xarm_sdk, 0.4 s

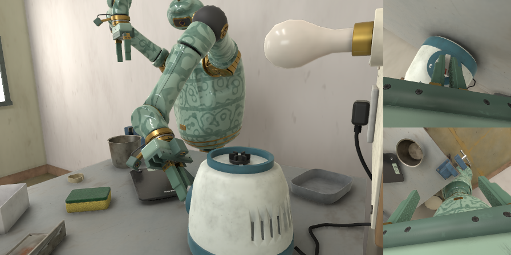R 412 14 378, 0 0 -100, 0 -100 0, 110. L 469 625 70, -5 76 -65, -84 -38 -38, 9. Camera 698 1077 313, -47 -86 -20, -88 48 -3
right.set_servo_cartesian([412.0, 14.1, 378.5, -180.0, 0.1, 0.0])
right.set_gripper_position(850)
left.set_servo_cartesian([469.4, 624.5, 70.3, -149.7, 41.2, -44.8])
left.set_gripper_position(73)

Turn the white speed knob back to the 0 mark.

right.set_servo_cartesian([411.4, 14.0, 378.4, -180.0, 0.1, 0.0])
left.set_servo_cartesian([467.5, 624.5, 71.0, -132.0, 33.4, -33.6])
left.set_gripper_position(0)
